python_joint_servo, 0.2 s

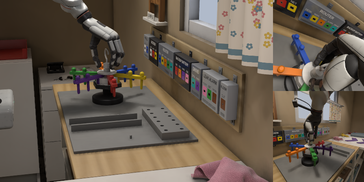R joints -11 -6 124 -46 42 47, 567 41 168, -1 0 -100, 92 -39 -1, 40, tips 21 36 176, 30 97 178, 6 97 178, -18 98 173, -39 101 155. Torso joints 443. Base. Camera 243 -1760 583, 23 93 -28, 97 -24 0
arm.servo_j([-0.191, -0.096, 2.156, -0.796, 0.725, 0.817])
arm.gripper.move(0.040)
arm.move_thumb(0.021, 0.036, 0.176)
arm.move_index(0.030, 0.097, 0.178)
arm.move_middle(0.006, 0.097, 0.178)
arm.move_ring(-0.018, 0.098, 0.173)
arm.move_little(-0.039, 0.101, 0.155)
torso.move(0.443)
base.move(0.000, 0.000, 0.000)

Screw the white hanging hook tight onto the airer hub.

arm.servo_j([-0.119, -0.128, 2.188, -0.546, 0.579, 0.470])
arm.move_thumb(0.021, 0.037, 0.176)
arm.move_middle(0.006, 0.098, 0.178)
arm.move_little(-0.039, 0.100, 0.155)
